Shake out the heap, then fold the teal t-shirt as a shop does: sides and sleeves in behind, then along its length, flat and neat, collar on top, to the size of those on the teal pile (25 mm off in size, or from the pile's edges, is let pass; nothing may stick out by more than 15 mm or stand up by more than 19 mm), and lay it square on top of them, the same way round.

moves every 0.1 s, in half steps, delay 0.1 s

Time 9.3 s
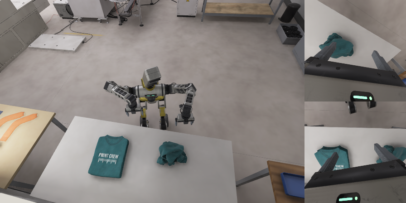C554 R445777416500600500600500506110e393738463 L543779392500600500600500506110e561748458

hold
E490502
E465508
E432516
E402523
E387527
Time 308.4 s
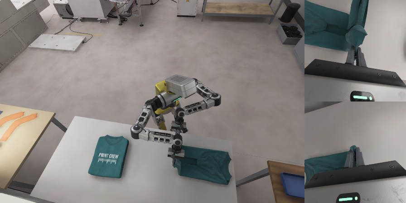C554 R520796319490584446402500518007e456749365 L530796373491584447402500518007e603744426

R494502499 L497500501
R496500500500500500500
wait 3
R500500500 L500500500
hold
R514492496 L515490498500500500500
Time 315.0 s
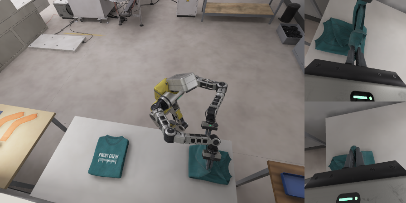C554 R578788310486574435401495515007e513746355 L586788365486574434401495515007e628755465

R453502484500508500500 L472502484500508500500 B500500515
R457500486500506500500 L474500485500506500500 B500500513
R461500486500506500500 L477500487500506500500 B500500511
R467502487499506502500 L481500489500506500500 B500500509
R471502489499506502500 L484502491 B500500506
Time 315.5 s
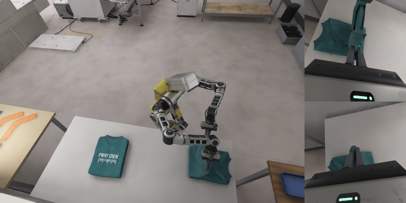C554 R576788310486575435401495516007e512746353 L584788365485574434402495517007e625756465

R476502493 L486502492501504498500 B500500504
R479500492500504500500 L489502495
R482500494 L492500497502502501500 B501500501
R482500497 L490500500 B503500502
R482502502 L488502503500502500500 B505500504
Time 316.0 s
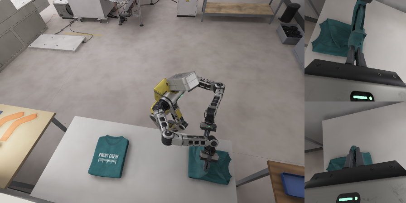C554 R572788309484575435402495518007e509746351 L582788363484574435402494518007e624756463

R478502504499502502500 L483502507 B507500506
R473500507499504502500 L481502509 B509500508
R468500509 L476502509503502500500e496488499 B511500509
R463502510500502500500e465496497 L470502510 B512500510
R456502509500504500500 L466500512500504500500 B513500511
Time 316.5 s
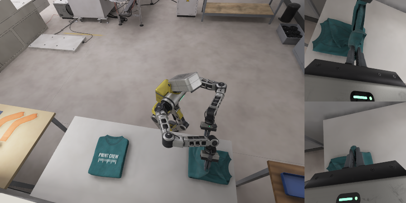C554 R574788309485574435402494517007e510746348 L583788364485574435402495517007e626754463

R453500509498506499500 L463502512500504500500 B515500511
R450502509 L463502512500504500500 B516500512
R447502509500504500500 L458502510500504500500 B516500513
R444502512500506500500 L457500512502504501500 B516501513
R446500512499506502500 L457500511503504500500 B515501513
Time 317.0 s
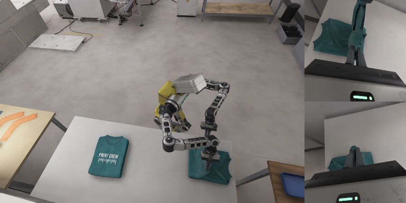C554 R575788309486575435401495516007e511747341 L584788364485574434401495516007e631753461

R447500510499506502500 L458502509501506498500 B515500512
R447502507500506500500 L458502509500506500500 B514500512
R448502505500506500500 L459502507500504500500 B514500511
R452500506 L465500506500504500500 B512500510
R458500505500504500500 L468500506501504501500 B510500508
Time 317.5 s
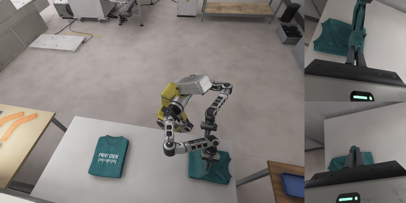C554 R575788309485574435401495517007e512750335 L584788364485574434401495516007e635751458

R461502504500504500500 L472500504501504501500 B509500507
R468500503499504501500 L477502504501504499500 B507500505
R475500501499504501500 L484502502 B505500504
R480500501 L487500502500502500500
R487500499500502500500 L492500500
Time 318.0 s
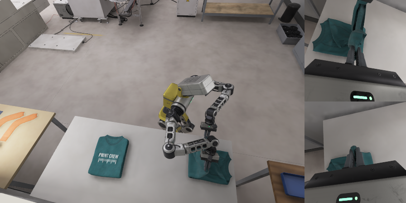C554 R573788309485574435402495518007e511753332 L583788364485574435402495517007e637750456

R491502497 L494500500
R491502497
L499500499
hold
hold
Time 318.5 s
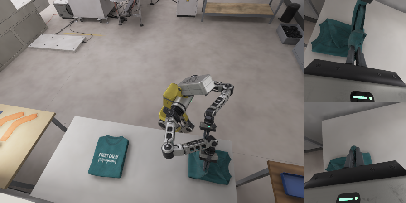C554 R572788309484575435402495518007e509754332 L582788363484574435402495518007e637750455

hold
R500500500500500500500 L500500500
hold
R508504497501500501500 L510504498501500501500
R532514492506500506500 L537514493507500504500
R555526486509502508500 L559524490513502507500
R563532486512502508500 L568532487514502508500
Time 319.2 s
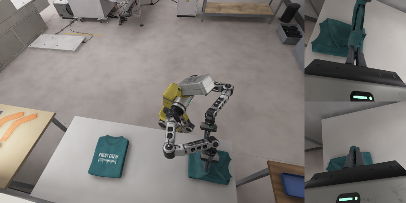C554 R575789308483576437402493518007e513752332 L585789363483575436402493518007e638752455

R560536486512500508500 L563536489513502510500
R558538486512500508500 L562540490513502510500
R558544486512502508500 L562544490514500508500
R555550486510502510500 L561550489513500510500
R555556486509500511500 L558556489512502511500
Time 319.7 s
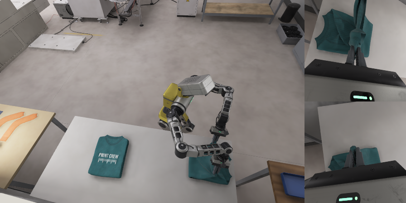C554 R591799305475581446403483519007e533751332 L602799360476580446403483518007e640761457

R555560486509500511500 L559562490512502511500
R552564486510502510500 L555566492510502510500
R546564489510502510500 L549566492510502510500
R541562489507500510500 L544564492510502510500
R537558491506500508500 L539560493510502507500
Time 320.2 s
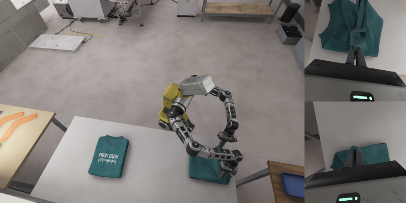C554 R606814301466583455406471518007e554758337 L616814357466582453406472518007e639773454

R531556491506500506500 L535558495509500505500
R528552491504500504500 L531554496507500504500
R525550491504502504500 L527554498506502506500
R522548494503502506500 L524552498506502506500
R515540495502500504500 L518544498507500504500
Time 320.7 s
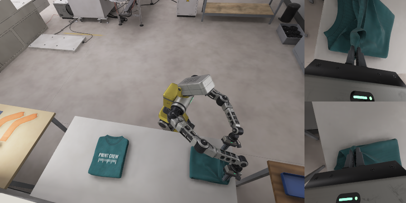C554 R614829299461583461408465517007e570769346 L625829355461582459408465518007e633780448

R507522496 L510526501
R501506496500500500500
hold
hold
hold
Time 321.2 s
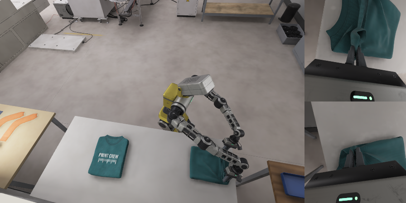C554 R616835299459583462409462517007e576775353 L627834355459582461409463517007e629782445

E494499
E476496
E452491
E439488
E448490
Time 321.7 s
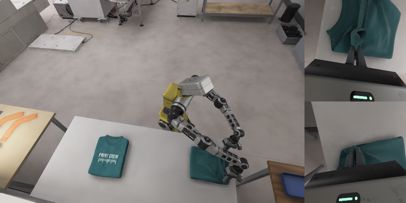C554 R616835299459583462409462517007e576775353 L627834354459583461409463517007e629782445

hold
hold
hold
hold
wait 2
R499500497 L501504503
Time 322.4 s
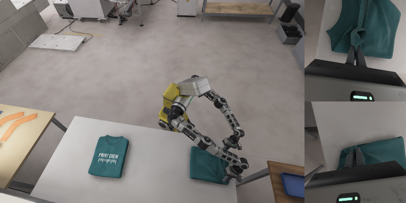C554 R616835299459583462409462517007e576775353 L627834355459583461409463517007e629782445

R498510499498500499500 L501516503501500498500
R496524498499500497500 L500528504
R496526498497500496500 L500530504499500497500
R496522498497500496500 L500526504500500496500
R496516498 L500520504
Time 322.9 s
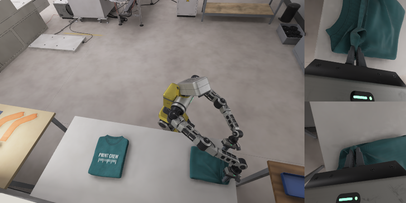C554 R616839299460583461408464517007e575777352 L627839355460583460408464517007e629784445

R496512498499500497517 L501514503501500498517
L501510503
hold
R502500501
L500500500501500498500
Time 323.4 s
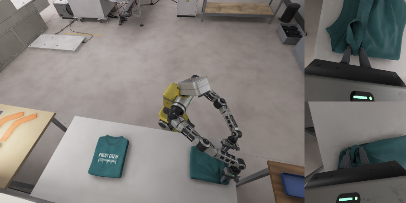C554 R616841299462584461408466518024e573777350 L626841355461583460408466517024e629786446

R504494500498500495500 L504494500498500495500
R509486500497500489500 L510486499497500489500
R515476501498500487500 L515476501498500487500
R519468503497500489500 L517468502497500489500
R518464505497498489500 L519466503497500489500
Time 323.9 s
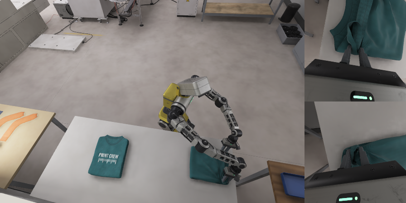C554 R618837299468586459405473518024e571774347 L629837355468585459405473518024e631783448

R513464505495498488500 L514464503495500488500
R508466507494500485500 L506464506494500485500
R505468512493500483500e462466475 L504466509495500484500
R502466517494500481500e457462474 L500468512493500483500
R497468521495500484500 L497468514493500483500
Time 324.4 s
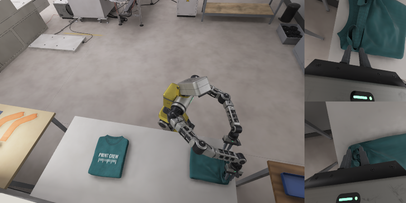C554 R621828302480587454403487518024e564766342 L631828357479587455403487519024e637777453

R494468524495500484500 L495466518493500483500
R492468523495500484500 L492470519494500485500
R495480513497500489500 L493482512496500491500
R500494504 L498494504
hold
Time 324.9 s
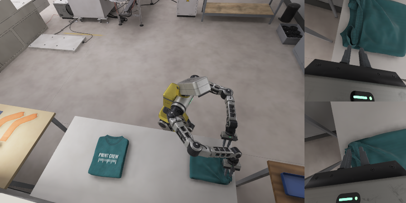C554 R620821307491587451402500518024e554760337 L630821361491586451402500519024e643770459

hold
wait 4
B500500501
B500500509
B500500525
R501500503 L501500503 B500500542
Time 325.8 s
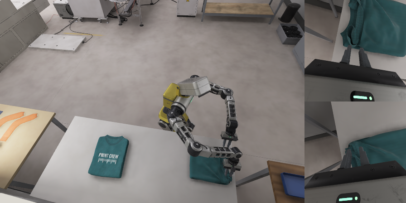C554 R621821307491587451402500517024e555760337 L631821361491587451402500518024e643770460

R502500504 L502500504500498500500 B500500556
R503498502 B500500564
B500500566
R502500501 B500500563
L500500500 B500500554
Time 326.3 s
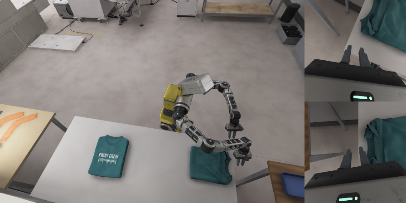C554 R651821328502587451400500497024e580760343 L649821382502587450400500497024e640770482

R499500499 B500500541
R497500497 L499500499 B500500525
R497500497 B502500509
R497500497 L499500496 B512500500
B527500498
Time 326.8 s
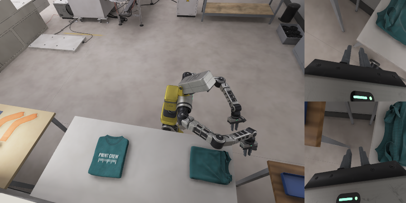C554 R667821343508587451401500484024e595760349 L658821397508586450401500483024e636770495

R504504499 B542500499
B552500500
B557500500
B556500500
B549500500
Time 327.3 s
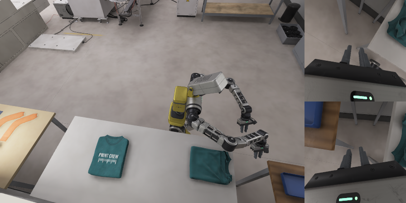C554 R688821338508587451401500484024e616760344 L680821392508587451401500484024e658770489

B537500500
L496498501 B523500500
B508500499
B500500492
B498500481
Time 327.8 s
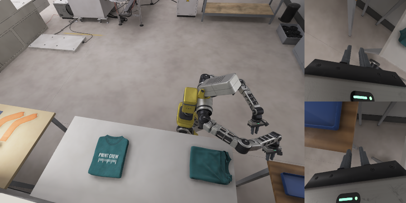C554 R706821334508587451401500484024e633760341 L697821389508587451401500484024e676770486

B499500470
R499502496 L500502497500502500500 B500500459
B501500449
B501500440
R500500500 B500500433
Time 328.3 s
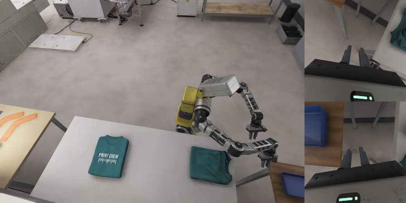C554 R689821319502587450400500497024e618760335 L688821374501587450400500497024e679770474

L498500499 B500500428
R498498499 L498498499 B500500424
R498500499 B500500422
B500500422
B500500423
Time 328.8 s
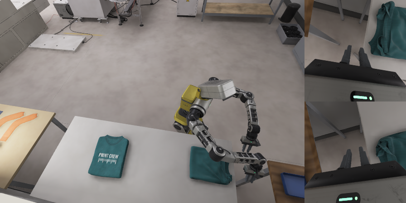C554 R649821294488587452403500524024e585760328 L663821348487587452403500525024e681770445

L500500500 B500500426
B500500432
B500500439
R502500500 B500500447
L502500500 B500500456
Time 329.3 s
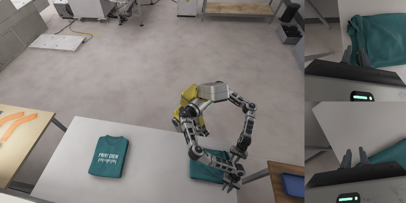C554 R605821281476587457413500549024e552760331 L633821329475587457413500549024e676770419

R502500500 B500500466
B500500477
R504500500 L502500502 B500500489
L504500502
hold
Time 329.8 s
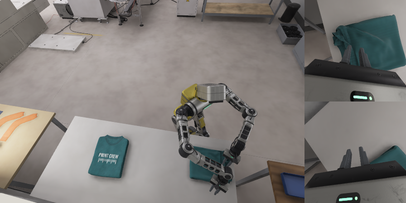C554 R586821279471587460419500558024e539760335 L619821324470587460419500559024e672770408

hold
R500500500
hold
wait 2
E512505
E534515
